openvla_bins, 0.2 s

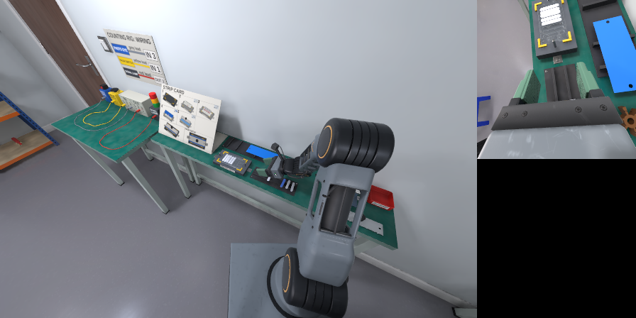R 120 38 764, -73 4 68, 51 -64 57, 64. Base. Camera 667, 0 -67 -74

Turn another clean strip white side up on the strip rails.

159 142 118 132 125 133 174 128 128 128
